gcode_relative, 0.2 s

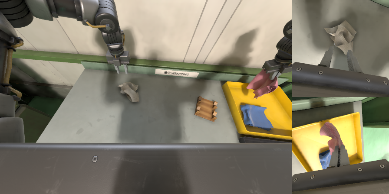R 501 -710 203, -6 -49 -87, -11 -86 49, 3. L 556 139 192, 0 0 -100, -6 -100 0, 37. Base. Head 0 58. Camera 119 0 601, 53 0 -85, 0 -100 0

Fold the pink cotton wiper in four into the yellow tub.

T1 G91 G1 X-4.2 Y-33.7 Z-6.7
